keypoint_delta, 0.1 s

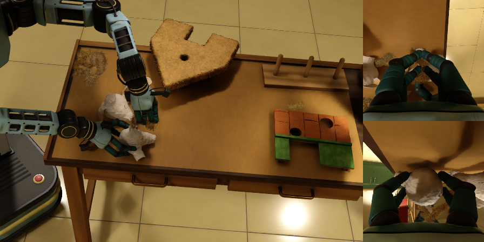R -89 1305 1021, 78 59 20, -25 0 97, 53, tips 19 -34 131, 19 35 131, -19 44 131, -19 -42 131. L -17 1212 1039, 25 97 -3, -10 -1 -99, 0, tips 19 1 131, 19 -8 132, -19 -10 132, -19 6 132. Camera 1342, 5 76 65, 100 -7 0

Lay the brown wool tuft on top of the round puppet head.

R500501500497501515504500486t500502500i499497500m499494500r499506500 L486501489492500489499500488t500474481i500540468m500540470r500461468
